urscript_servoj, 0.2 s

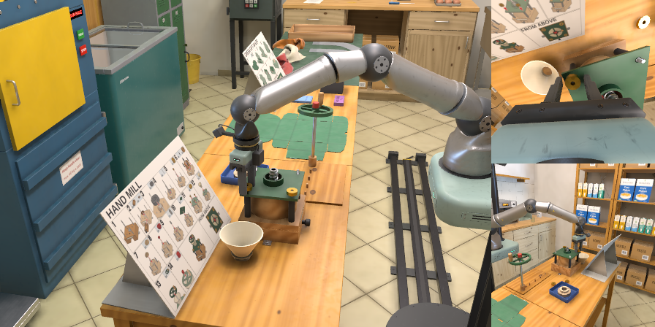R joints -21 56 10 55 -9 70 44, 657 299 160, 0 0 -100, -23 -97 0, 42. Torso joints 576. Base. Camera 382 1473 851, 20 -87 -46, -98 -22 -2
servoj([-0.3695, 0.9720, 0.1818, 0.9545, -0.1575, 1.2255, 0.7631])
rq_move(158)
set_torso([0.576])
set_base([0.000, 0.000, 0.0000])

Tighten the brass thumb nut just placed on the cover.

servoj([-0.3139, 0.9852, 0.3090, 0.9535, -0.2697, 1.2368, 0.3096])
